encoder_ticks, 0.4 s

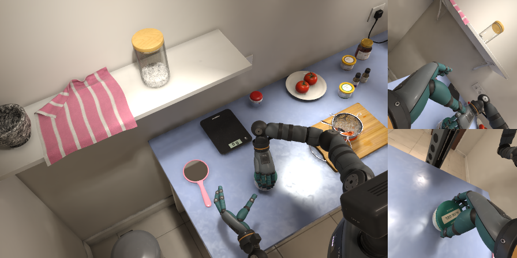R joints 29 61 -29 79 96 -103 -109, 340 -345 64, -1 -6 -100, -44 90 -5, 85, tips 15 -2 126, 21 97 126, 4 98 125, -12 94 122, -28 94 107. L joints 37 26 -66 113 -14 -24 148, 424 -141 254, 3 -100 0, -100 -3 1, 96, tips 15 12 123, 21 -106 124, 4 -106 125, -13 -107 122, -28 -104 102. Torso joints 713. Camera 336 375 1351, 23 -54 -81, -95 -29 -7
2381,2742,1718,2944,3140,880,813,85,15,-2,126,21,97,126,4,98,125,-12,94,122,-28,94,107,2472,2342,1298,3338,1883,1773,3729,96,15,12,123,21,-106,124,4,-106,125,-13,-107,122,-28,-104,102,713

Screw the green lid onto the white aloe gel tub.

2356,2744,1735,2917,3167,895,762,70,17,48,121,20,67,126,4,84,125,-11,87,122,-28,95,107,2472,2342,1298,3338,1883,1774,3729,96,15,12,123,21,-106,124,4,-106,125,-13,-107,122,-28,-104,102,713
